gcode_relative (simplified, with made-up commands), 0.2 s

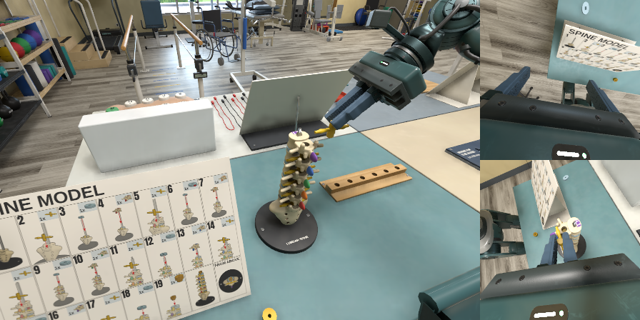R 407 -306 334, 9 70 -71, 99 -13 0, 12. L 361 298 380, 0 0 -100, 0 -100 0, 110. Base. Head -18 38. Camera 111 -27 526, 75 -24 -62, -31 -95 0

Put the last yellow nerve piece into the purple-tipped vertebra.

T1 G91 G1 X7.4 Y20.2 Z-2.8 A0.0 B0.0 C0.0 S0.0
